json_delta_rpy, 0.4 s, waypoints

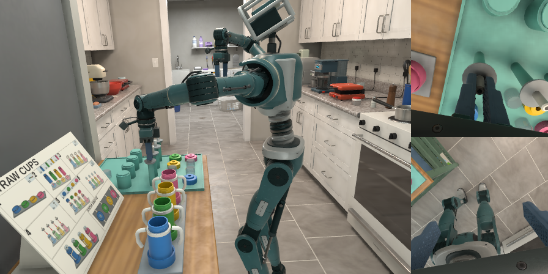R 316 -156 371, 0 0 -100, 0 -100 0, 110. L 403 429 128, 0 0 -100, 48 -88 0, 11. Base. Camera -205 1281 522, 38 -87 -30, -92 -39 -3

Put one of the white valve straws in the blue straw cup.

{"left": {"position": {"x": 0.0, "y": 0.0, "z": 33.0}, "rotation": {"roll": 0.1, "pitch": 0.6, "yaw": -0.2}, "grip": 0.00}, "base": {"forward": 0.0, "left": -0.1, "turn_left": 0.0}}
